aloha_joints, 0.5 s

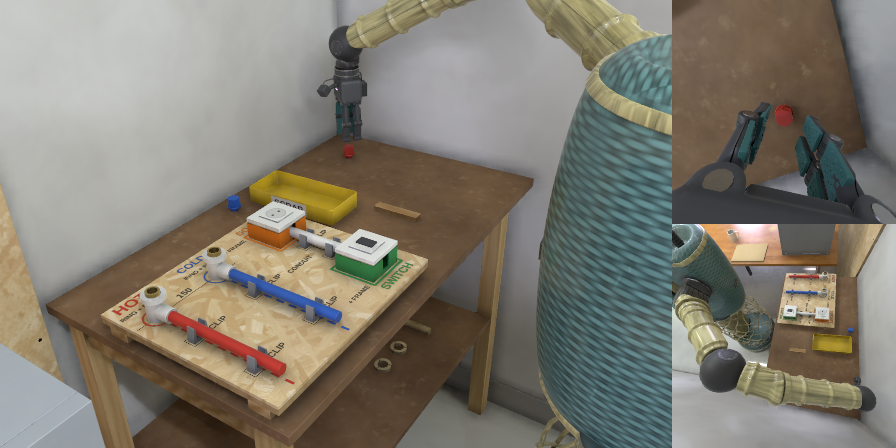R joints 117 38 22 63 -43 -61 -49, 889 -571 78, -1 0 -100, 74 -67 0, 45. Torso joints 615. Base. Camera 11 809 739, 48 -72 -50, -84 -54 -3
[2.037, 0.666, 0.379, 1.096, -0.743, -1.072, -0.860, 0.40, 0.615, 0.000, 0.000, 0.000]

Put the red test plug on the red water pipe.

[2.034, 0.664, 0.377, 1.098, -0.745, -1.062, -0.857, 0.40, 0.615, 0.000, 0.000, 0.000]
